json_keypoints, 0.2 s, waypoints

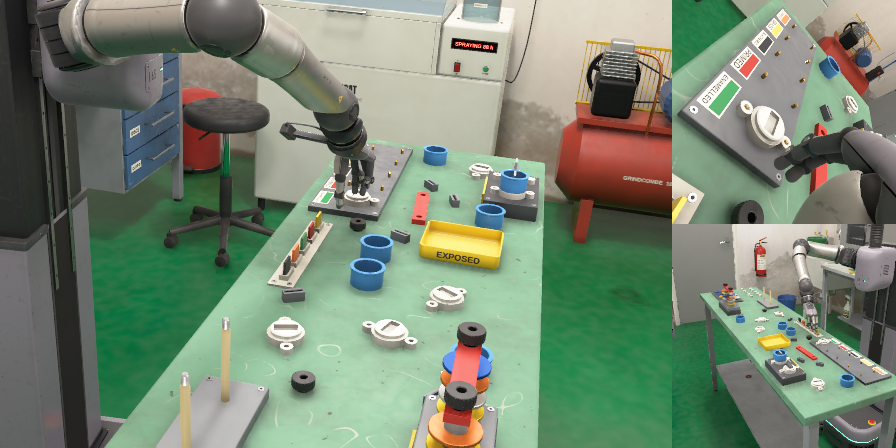R 456 16 64, 1 -1 -100, 35 94 0, 60, tips 13 3 105, 20 75 106, 5 76 105, -8 34 55. Base. Camera 552 -1277 576, -8 91 -40, 99 12 6
{"arm": {"points": [454.7, 16.6, 184.2, 442.4, -21.7, 64.3, 470.3, 53.3, 64.2], "thumb": [13.0, 2.9, 104.5], "index": [20.2, 75.2, 105.6], "middle": [5.3, 75.6, 105.1], "ring": [-8.4, 34.0, 55.1]}, "base": [0.0, 0.0, 0.000]}

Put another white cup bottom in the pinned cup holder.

{"arm": {"points": [445.5, -68.0, 184.6, 423.3, -102.1, 64.8, 467.5, -35.1, 64.4], "thumb": [13.0, 2.5, 104.5], "index": [20.1, 75.4, 105.6], "middle": [5.3, 75.5, 105.8], "ring": [-8.4, 34.0, 55.2]}}
